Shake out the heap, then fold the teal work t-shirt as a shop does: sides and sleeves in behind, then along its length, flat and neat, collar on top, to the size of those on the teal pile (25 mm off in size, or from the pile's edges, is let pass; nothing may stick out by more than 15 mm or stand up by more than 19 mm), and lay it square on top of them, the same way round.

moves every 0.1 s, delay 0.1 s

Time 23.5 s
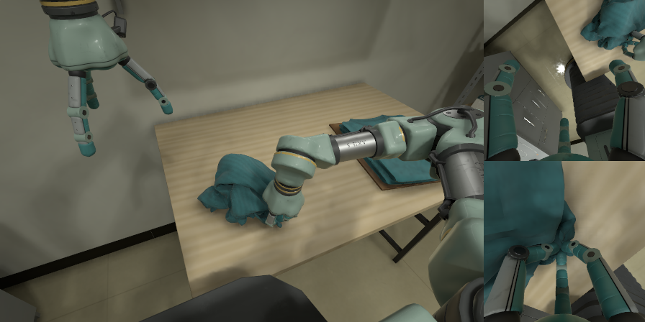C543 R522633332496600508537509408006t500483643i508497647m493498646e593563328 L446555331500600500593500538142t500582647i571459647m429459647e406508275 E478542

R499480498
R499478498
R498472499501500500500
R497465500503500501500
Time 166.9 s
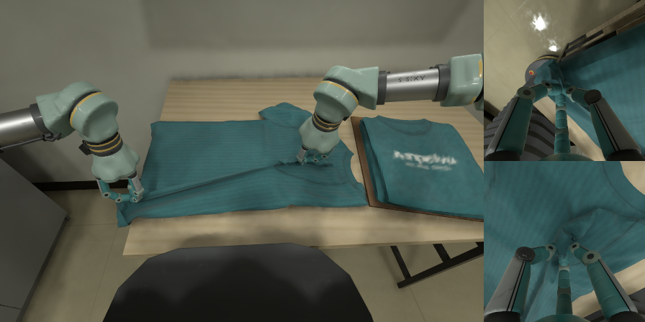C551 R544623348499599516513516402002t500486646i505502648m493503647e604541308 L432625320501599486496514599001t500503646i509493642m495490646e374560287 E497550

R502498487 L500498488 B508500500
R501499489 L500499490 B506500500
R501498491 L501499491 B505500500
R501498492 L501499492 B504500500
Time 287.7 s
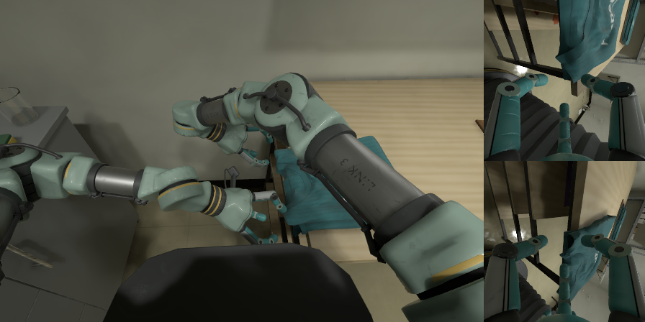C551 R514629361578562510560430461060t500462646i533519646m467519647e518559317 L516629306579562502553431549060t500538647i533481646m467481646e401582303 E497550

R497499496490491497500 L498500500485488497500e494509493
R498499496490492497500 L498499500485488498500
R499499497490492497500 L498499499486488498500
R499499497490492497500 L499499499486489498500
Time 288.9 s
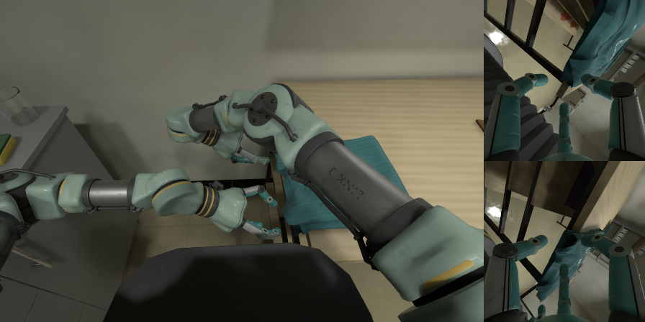C551 R512630360581557511558419497060t500462646i533519646m467519647e514562315 L514629307582557504526457587060t500538647i533481646m467481646e397591296 E497550

hold
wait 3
R501499499
hold
L502499498
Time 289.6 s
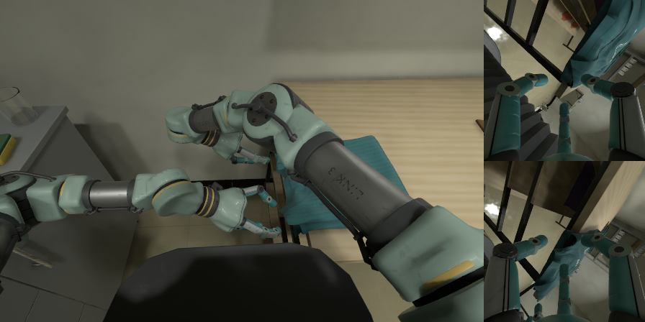C551 R512629359581557511558418499060t500462646i533519646m467519647e514562315 L514630307582557503525459588060t500538647i533481646m467481646e397592296 E497550

L503499498
hold
hold
hold
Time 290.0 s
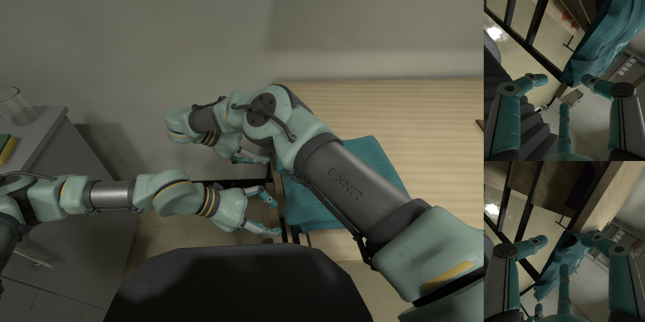C551 R512630360581557511558418499060t500462646i533519646m467519647e513562315 L515630307582557503525459588060t500538647i533481646m467481646e397592296 E497550

hold
R504499498t500493500i506504500m494504500 L503499499t500507500i506496500m494497500
R507499498499500500500t500485500i513508500m486508500 L506500500500500499500t500515500i513492500m487492500
R510500498499499500500t500478500i520511500m480511500 L509500500t500522500i519489500m481489500
R511500498t500479500i519511500m481511500 L510500501t500521500i519489500m481489500
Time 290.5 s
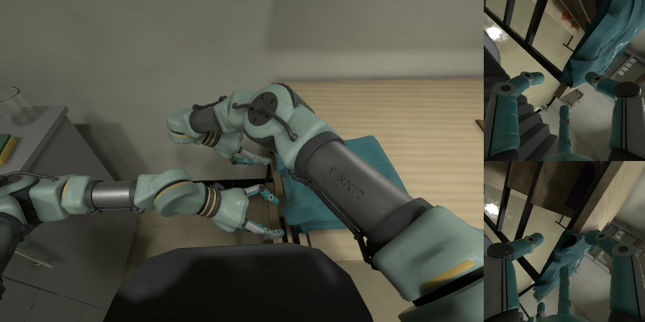C551 R513630359581557511558418500088t500447647i545526647m455526647e515561316 L516630307582557503525459588087t500553647i544474647m456474647e398593296 E497550

R512501498499499499500 L511500501500500499500
R512500498498499499500 L511501501
R513501498498499499500 L511501501501500499500
R513501498498499499500 L512501500501500498500
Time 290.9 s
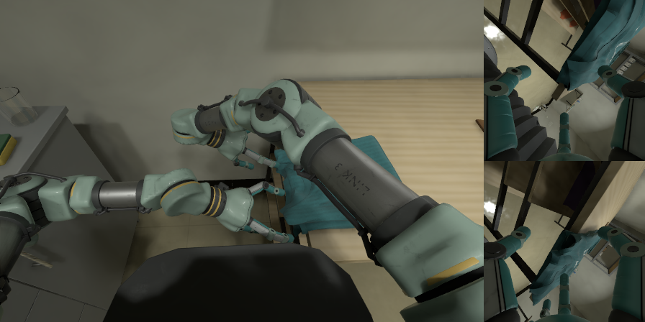C551 R516630359582557511557418502115t500434647i557533647m443533647e518560317 L519630308583556503524459588115t500566647i557467647m443467646e401594297 E497550

R513501498498499499500 L513501500e510504504
R513500498498498500500 L514501500e510503504
R514500498498498500500 L513501501500499499500e511502505
R515500499498498500500 L514500501500500499500e511504504
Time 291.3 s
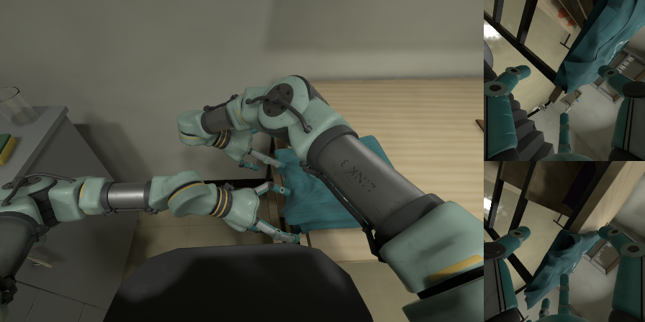C551 R520631359582556511556417504116t500434646i557533647m443533647e521559319 L522631308584555504524458588115t500566647i557467647m443467646e404596298 E497550

R515501499498499499500 L514500500500500498500e511505503
R515500499498499499500 L514500500
R515500499 L514500500
R515500499e513502504 L514500500
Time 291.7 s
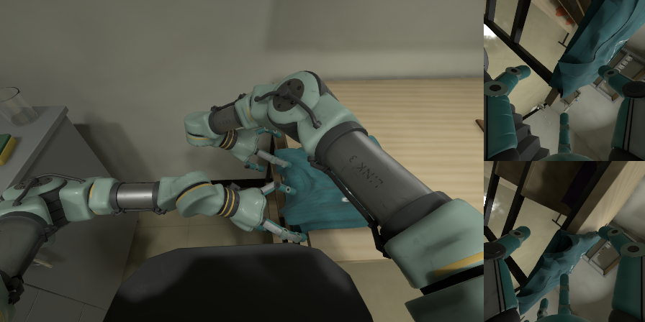C551 R524632359582556511555417507116t500434646i557533647m443533647e524559319 L526631309585553504523458588115t500566647i557467647m443467646e406597298 E497550

R515500499e514503504 L515500500
R515500500 L515500500
R515500500 L515500500
R515500500 L514500500
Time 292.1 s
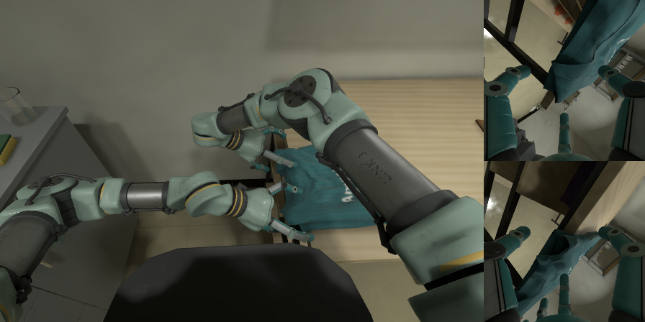C551 R528632359582556511555417507116t500434646i557533647m443533647e528559321 L530632309585553503523458588115t500566647i557467647m443467646e410599300 E497550

R515500500 L514499499
R514499500 L514499500
R514499500 L514499500
R514499499 L514499500
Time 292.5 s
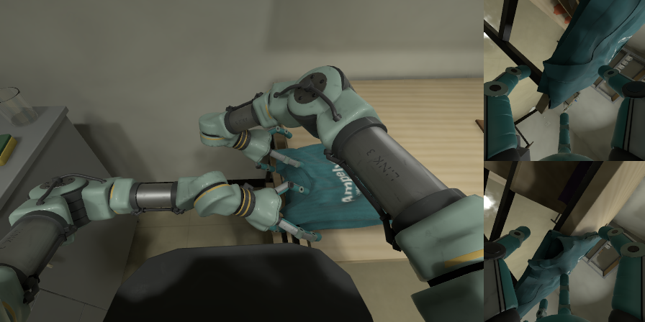C551 R532632359582556511555417507116t500434646i557533647m443533647e532558322 L534632309585553503523458588115t500566647i557467647m443467646e414600300 E497550

R514499499 L513499499
R514499499 L512499499
R512499500 L512500499
R512499500 L511500500
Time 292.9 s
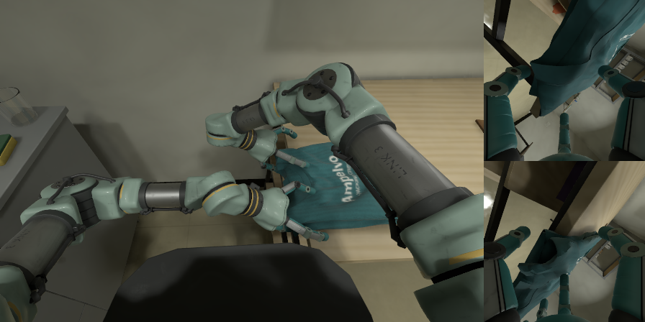C551 R536633360582556511555417507116t500434646i557533647m443533647e536557323 L538632309585553504523458588115t500566647i557467647m443467646e419601301 E497550

R512499500 L511499500
R511499500 L511499499
R511499500 L510499499
R510499500 L509499499
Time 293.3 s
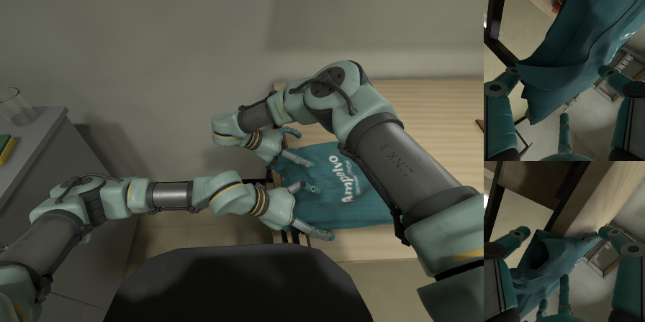C551 R540633360582556511555417507116t500434646i557533647m443533647e539557323 L542632310585553504523458588115t500566647i557467647m443467646e422602302 E497550

L507499499
hold
hold
hold
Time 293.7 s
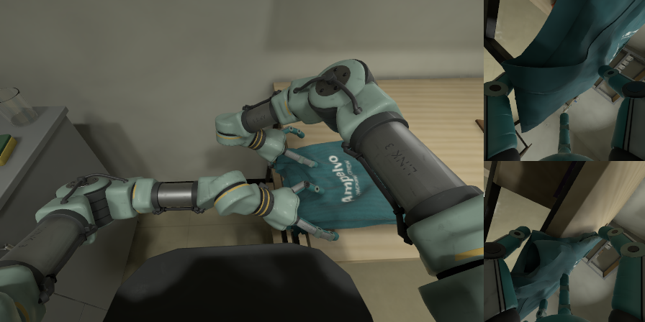C551 R541633360582556511555417507116t500434646i557533647m443533647e540557324 L543632310585553504523458588115t500566647i557467647m443467646e424602302 E497550

hold
hold
R501498499
R502498499 L499499499
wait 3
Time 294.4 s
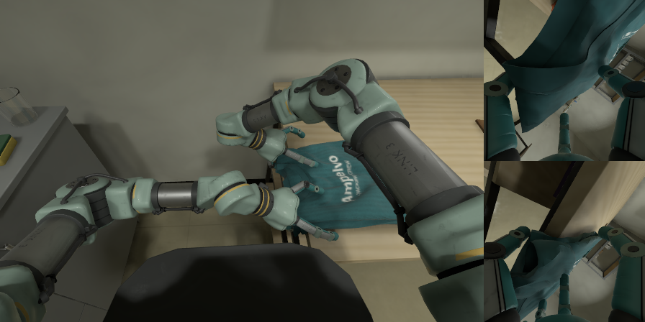C551 R542633360582556511555417507116t500434646i557533647m443533647e541556324 L543632310585553504523458588115t500566647i557467647m443467646e424602302 E497550

hold
R503499498 L501497499e501496503
R505498497 L502496499e502496504
R506498497 L503495499e502496504
R505497497 L502495498e501497503
R502495497 L500494498e499496502
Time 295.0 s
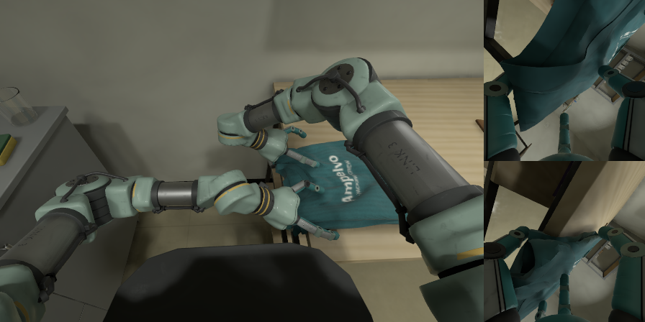C551 R543632360582556511555417507116t500434646i557533647m443533647e542556324 L544631310585553504523458588115t500566647i557467647m443467646e424601303 E497550

R500492497 L498494498e497496502
R497491497 L496494499
R495492498 L495494499
R494493498 L495494499
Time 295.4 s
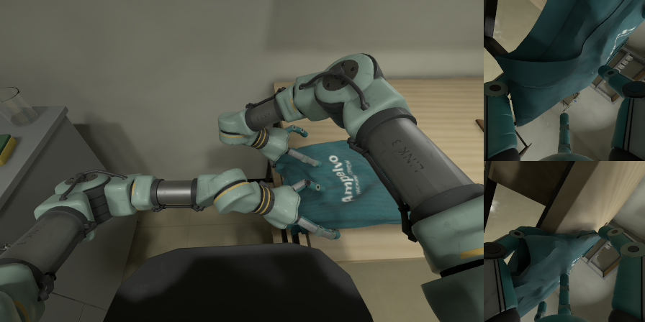C551 R543631359582556511555417507116t500434646i557533647m443533647e542554324 L543630310585553504523458588115t500566647i557467647m443467646e424601303 E497550

R492494499 L496493499
R493493498 L496493498
R493493498 L497493498
R495493499 L497493498
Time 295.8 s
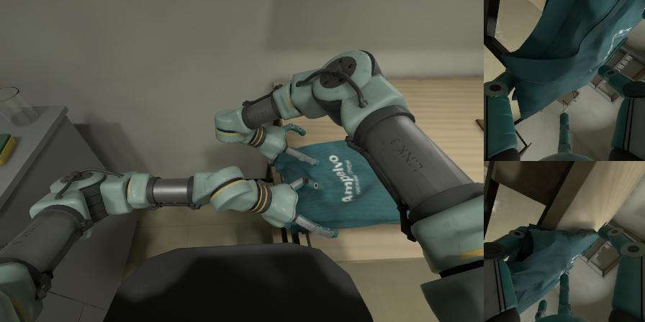C551 R541629359582556511555417507116t500434646i557533647m443533647e540553324 L542628310585553504523458588115t500566647i557467647m443467646e422599304 E497550

R495493499 L497494499
R496493499 L497494499
R497493499 L498495499
R498494499 L499496499
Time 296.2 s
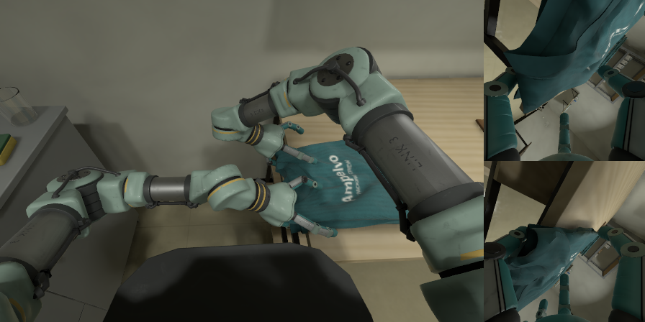C551 R539627359582556511555417507116t500434646i557533647m443533647e540552323 L541627309585553504523458588115t500566647i557467647m443467646e421599304 E497550

hold
L500498499
hold
hold
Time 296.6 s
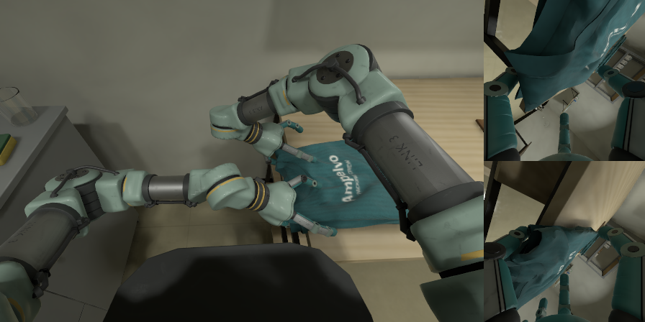C551 R539626359582556511555417507116t500434646i557533647m443533647e539551323 L540626310585553504523458588115t500566647i557467647m443467646e421598304 E497550

R500499498t500510500i493496500m506496500 L499499499t500490500i493504500m508504500
R499499498t500514500i490494500m510494500 Lt500486500i490506500m511506500
Ri490494500m510494500 L498499499i490506500m511506500
R499499498i490494500m510494500 L498499498i490506500m511506500
R499499498t500502500i490494500m510494500 L498499498i490506500m511506500
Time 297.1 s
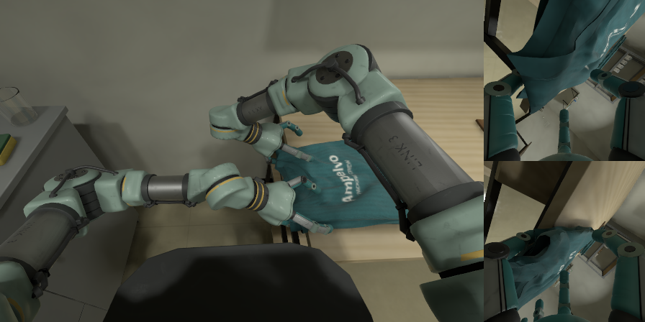C551 R538626359582556511555417507090t500447646i546527647m454527647e539551323 L540626310585553504523458588089t500552647i546474647m455474646e420598304 E497550

R499499498t500503500i490494500m510494500 L498499498t500497500i490506500m510506500
R498499499t500506500i490494500m510494500 L498500499t500494500i490506500m510506500
Rt500509500i490494500m511494500 L498500499t500491500i490506500m510506500
R498499499t500512500i491495500m509495500 L498500499t500488500i491505500m504503500
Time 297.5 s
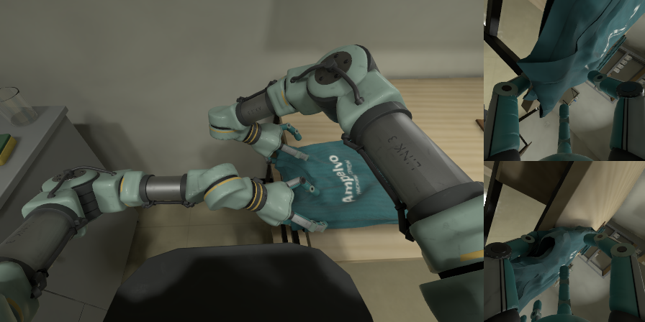C551 R538626359582556511555417507067t500453647i534519647m466519647e538551323 L539626310585553504523458588066t500546647i534481647m468481647e420598303 E497550

Rt500512500i495497500m505497500 L498499498t500488500i495502500m504503500
R499499498i499500500 L498499498t500498500m502501500
R499499498t500508498i488493496m513493496 L498499498t500491497i487507496m515508496
R499499498t500503500i498499500m501499500 L498499499t500495500i498501500m502501500
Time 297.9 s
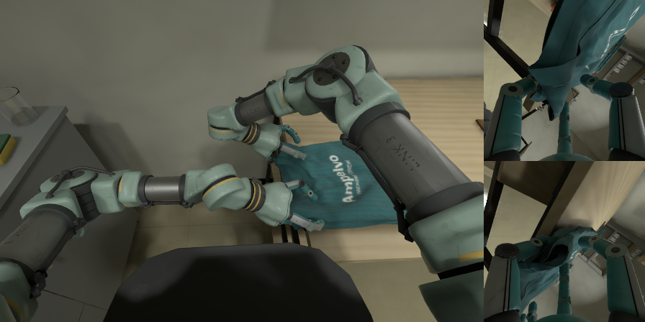C551 R537627359582556511555417507048t500466646i527516646m473515646e538551323 L538626309585553504523458588049t500537646i527484646m474485646e419598303 E497550

R499499498t500508498i490494497m510494497 L498499499t500489497i489507496m510506496
R499499498t500514496i486492494m515492494 L498499499t500499501i504498502m494497502
R498499498t500511497i488493495m513493495 L498499499
Rt500505500i496497499m505497499 L498499499i506496502
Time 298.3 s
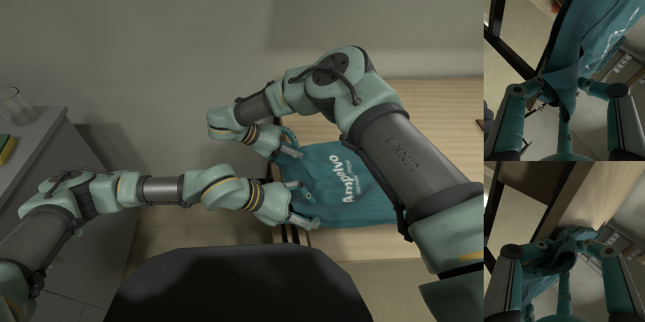C551 R537627358582556511555417507018t500478643i513508641m488507641e537551323 L538626309585553504523458588043t500530646i525486646m475486646e418598303 E497550

R498499499t500500502i502501503m498501503 L498500499
Rt500499502i503502503m496502503 L498500499t500501500
R499499499i502502502 L498500498
R499499498i502501502m498501502 L498499498
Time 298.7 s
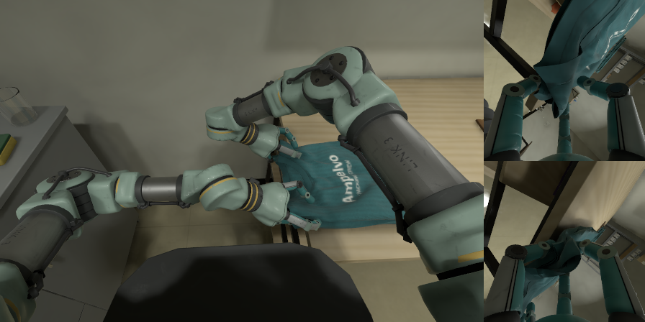C551 R536627359582556511555417507023t500477645i516509644m485509644e537552323 L537627310585553504523458588048t500532646i528484647m472484647e417598303 E497550

R499499498t500500501 L498499498
R499499498t500499501m498501501
L499499499
Rt500501500
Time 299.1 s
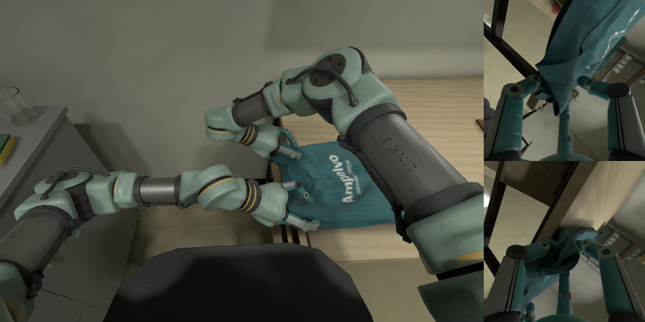C551 R536627358582556511555417507026t500476646i517510646m483510646e537552323 L536627309585553504523458588048t500532646i528484647m472484647e417598303 E497550

Rt500501500
hold
hold
Ri501500501
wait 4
Rm500500501
R500499499t500505498i493496497m507496498 Lt500495500i495503500m505503500
R499500499t500516493i479488488m520488489 L500500499
R497501498t500527485i468482476m531482476 L499501499t500495500m505503500
R497502498t500527483i469482472m531482472 L498502499t500495500i495503500m505503500
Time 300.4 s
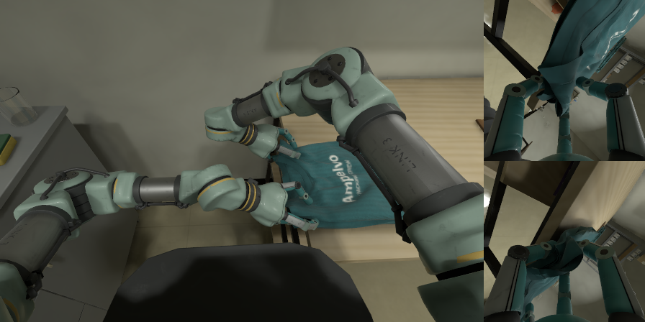C551 R536627358582556511555417507007t500484644i508505642m493505642e536552323 L536627309585553504523458588039t500528646i524486647m476486647e417598302 E497550

R496502498t500525484i476484477m525484477 L497502498t500495500i495503500m505503500
R496502498m524484478 L497502498t500495500i495503500m505503500
R496502499 L498502498t500495500i495503500m505503500
R496502499 L498502499t500495500i495503500m505503500
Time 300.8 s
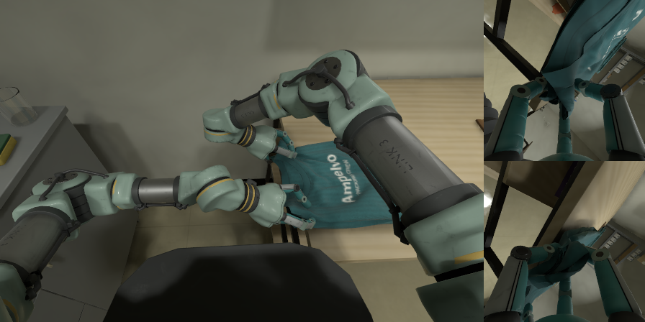C551 R534628358582556511555417507002t500486643i505506641m496504640e535553323 L535628309585553504523458588027t500522646i519489647m482489647e416599302 E497550

R496502499i475483477 L498503499t500495500i495503499m505503499
R496502498m525484477 L497503499t500495500i494503499m506503499
R497502498 L497503499t500495500i495503499
R498501498t500525485 L497502499t500495500i495503500m505503500
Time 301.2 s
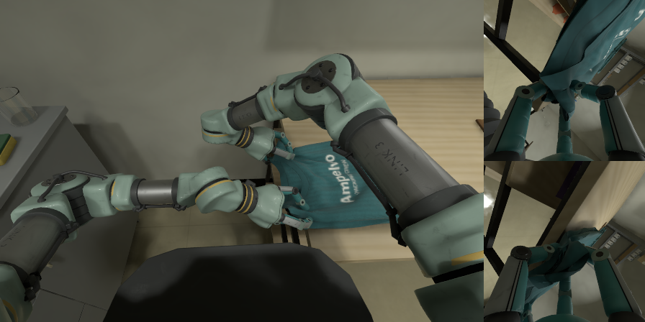C551 R533629358582556511555417507003t500486643i505506641m495504640e533554322 L535629309585553504523458588016t500516647i514491647m486492647e415599301 E497550

L498502499t500494500i495503500m505503500
L498502498t500493499i494504499m506503499
Rt500525484 L498503498t500494499i493505499m507504499
Ri474482476m526483476 L498503498t500498498i497503498m508505498e497498500
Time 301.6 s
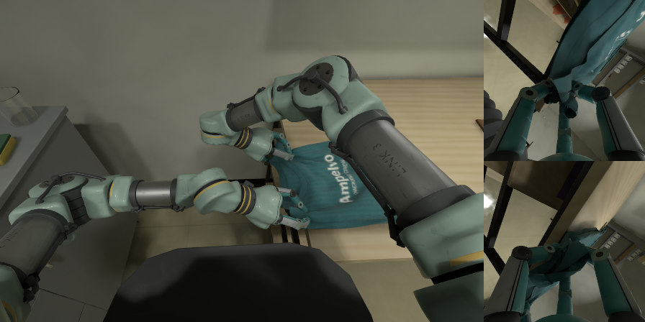C551 R533630358582556511555417507003t500486643i505506641m495505641e533555322 L534630309585553504523458588012t500514648i512492648m488493648e414599301 E497550

L498502499t500486493i484510490m516510490
Lt500473484i469519476m530517476
L499500499t500464475i459524461m539522460
Ri474482475 Lt500465475i460524460m539522460
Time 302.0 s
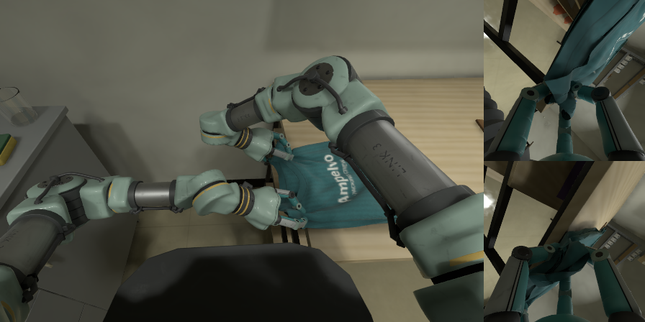C551 R533630358582556511555417507003t500486643i505506641m495505641e533555322 L533631309585553504523458588007t500512647i511493648m491495648e414599301 E497550

Lt500465475
hold
Lm538522461
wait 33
R501494499500500502500 L501492498500500502500
R502489499499500503500 L502485498500500504500
R503483499499500505500 L504478498500500506500
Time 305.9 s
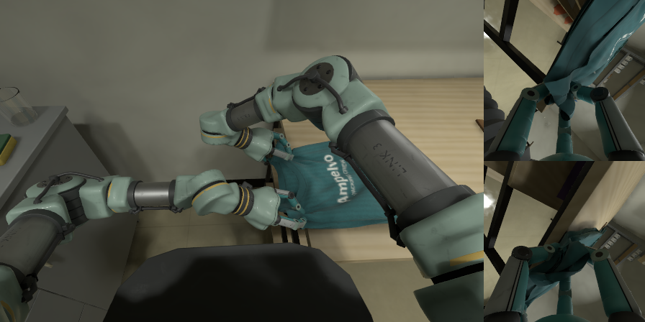C551 R533629358582556511556417507003t500486643i505506641m495505641e533555322 L533630309584554504523458588006t500511647i510493647m492495647e414599301 E497550

R504479499498501506500e518486503 L505476498500500508500
R505476499498501507500e519482503 L505475497500500509500
R505474498498501507500e522481502 L504474497499500509500
R504473498498501507500 L504472497499500509500
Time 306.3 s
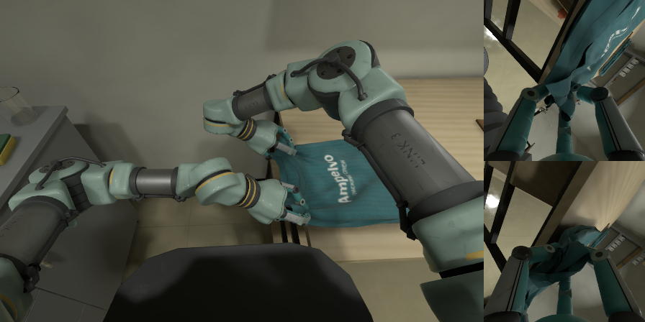C551 R534624358578561509561421509003t500486643i505506641m495505641e538550323 L534624309580560504526460588006t500511647i510493647m492495647e417593305 E497550

R503472498498501508500 L503472497499500510500
R503471498498501509500t500526483 L502471497500500510500
R502470498498501509500 L502470497500501510500
R502470497499501510500 L502470496500501510500
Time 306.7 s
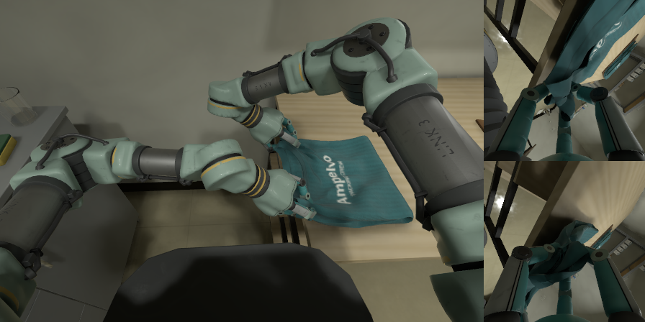C551 R534615357572569507568428510003t500486643i505506641m495504641e547541323 L534615308573569503531464588006t500511647i510493647m492495647e423580312 E497550

R502469497499501510500 L502469496500501511500e517454516
R503470496499501510500 L501470496500501511500
R503469496499501510500 L501470496500501511500
R503470496499501510500 L500471496499501510500
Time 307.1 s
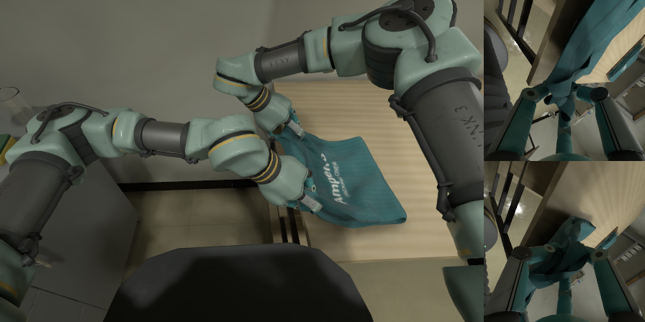C551 R535606357564576506576435510002t500486644i505505641m495504641e554533322 L535606308564576502535467588006t500511647i510492648m492495647e428567317 E497550

R502471496499501510500 L500471496499501510500
R502472496499501510500 L500472496499501510500
R502473496499501509500 L500473496500501509500
R502474496499501509500 L500474496500501509500
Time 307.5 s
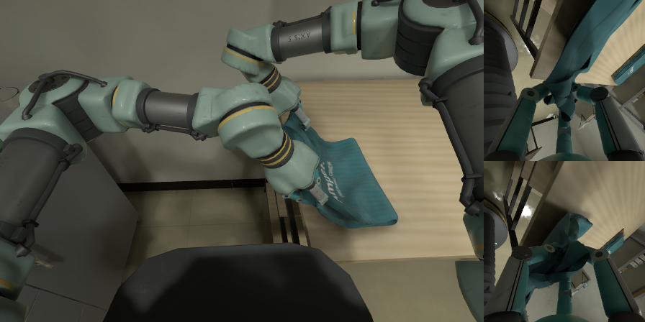C551 R535598356556583505582444510002t500486644i505505641m495504641e561528320 L534598307556583501539472588006t500511647i510492648m492495647e433555319 E497550

R502475496499501508500 L500476496500501508500
R502477496499501508500 L500477496500501508500
R501479496500501507500 L500479496500501507500
R501485497
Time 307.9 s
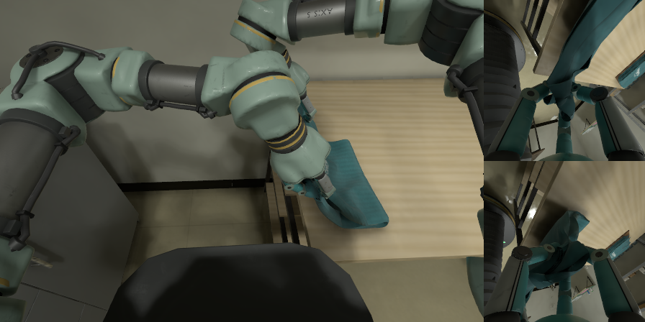C551 R535592355550587503586450509002t500486644i505505641m495504641e565525319 L534592306550587501542475587006t500511647i510492648m492495647e436548319 E497550

L499491498
hold
hold
hold
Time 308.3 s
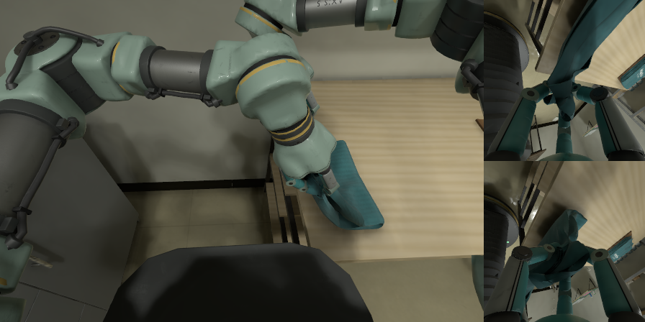C551 R536589355547588503588453509002t500486644i505505641m495504641e568523318 L534590306547588501543476587006t500511647i510492648m492495647e438543319 E497550

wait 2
R500488498500501503500 L500488497500501503500
R500477497500501505500e508493496 L500477496500501505500
R500466496500502508500e512488493 L500466496500502508500
R501462495500502509500e513486492 L499462495500502509500
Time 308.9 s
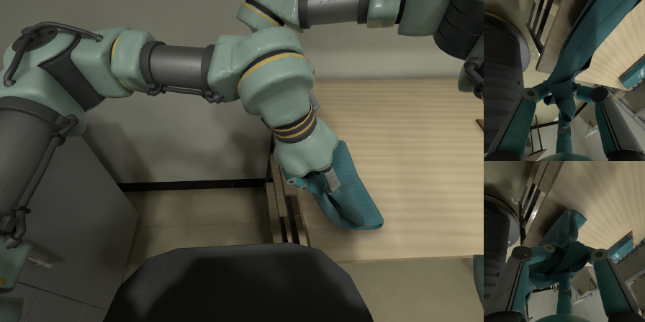C551 R536586354545589503589455508002t500486644i505505641m495504641e570521316 L534586305545589500545478587006t500511647i510492648m492495647e440538318 E497550

R500460494499502509500e512484491 L498460495500502510500
R500460494499502509500 L497460494500502510500
R500459494499503510500 L496460495500503510500
R500460494500503510500 L495461494501503510500
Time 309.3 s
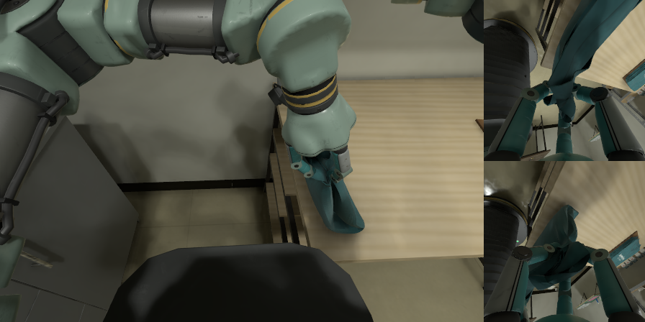C551 R535575353536593502593464507002t500485644i505505641m495504641e574516313 L533575304535594499548482586006t500510647i510492648m492495647e444526315 E497550

R500461494500503511500 L494462493501503510500
R500464493500503511500 L494463493501503511500
R500467493500503511500 L493466493500503511500
R500470492499504511500 L493470493500504511500
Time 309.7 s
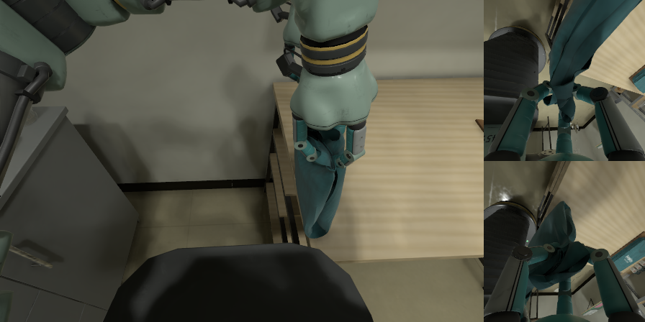C551 R536564352525597501597475504002t500485644i505505641m495504641e579511310 L532564303525597499553487584006t500510647i510492648m492495647e449514311 E497550

R500473492500506509500 L491474493500506509500
R500476492500510507500 L489477493501510508500
R499478491501513505500 L485478493502513506500
R499479490501516504500 L482480492502516505500
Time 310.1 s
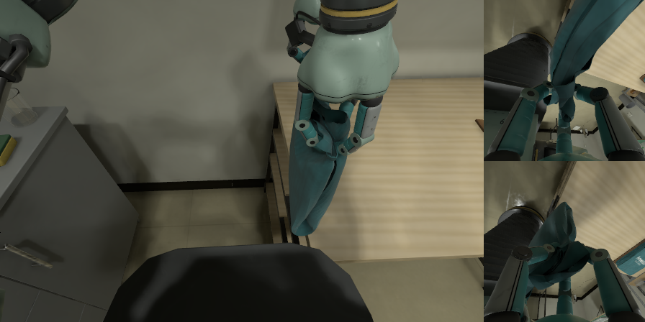C551 R535556350515599499599485497002t500485644i505505641m495504641e581509307 L529556301515599498560492580006t500510647i510492648m492495647e450506306 E497550

R499480488502517504500 L478480493502517504500
R500481487502518504500 L475481493501517504500
R500483486502518504500 L472482494501518504500
R500483484501518504500 L470483494502518504500
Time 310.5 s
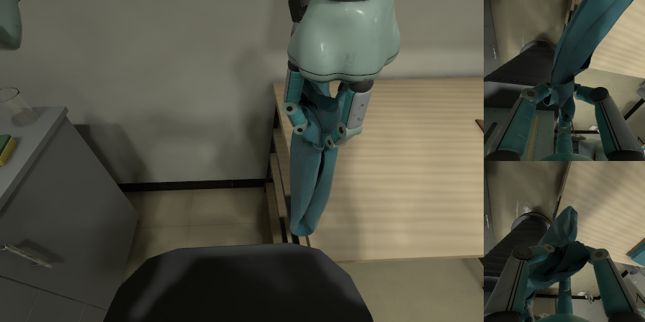C551 R536551347511599499597489479002t500485644i505505641m496504641e584507305 L522550299510599498573494568006t500510647i510492648m492495647e446502304 E497550

R500484483501518504500 L468485495502518503500
R500485482501518504500 L466485496502518504500
R499486480501518504500 L465487498501518504500
R498488479501519504500 L465488499501519504500
